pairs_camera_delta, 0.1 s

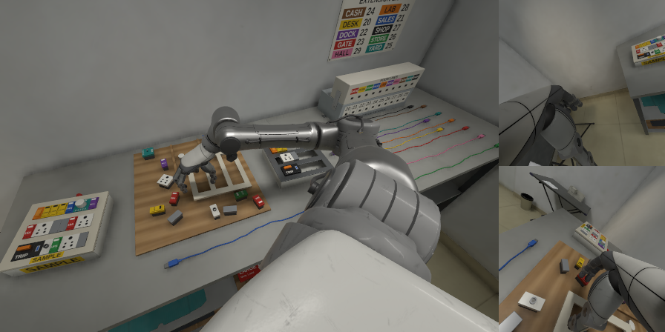R -164 60 693, -1 70 72, -96 19 -20, 75, tips 11 5 134, 25 97 136, 7 96 135, -11 44 71. L -623 454 22, 0 70 72, 79 44 -42, 104, tips 9 10 133, 25 -112 135, 6 -113 135, -11 -113 131. Base. Head -52 46. Camera 642, 0 -70 -72

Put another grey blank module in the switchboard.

R: position x=-32 y=+26 z=-20 rotation rx=+0.0 ry=-6.9 rz=-7.2 grip=+1 thumb thumb_x=+0 thumb_y=+0 thumb_z=+1 index index_x=+0 index_y=+0 index_z=+0 middle middle_x=+0 middle_y=+0 middle_z=+0 ring ring_x=+0 ring_y=+0 ring_z=+0 | L: position x=+0 y=+0 z=+0 rotation rx=+0.1 ry=+0.0 rz=+0.0 | base forward=+0 left=+0 turn_left=+0.0 | head pan=+0.1 tilt=+0.0
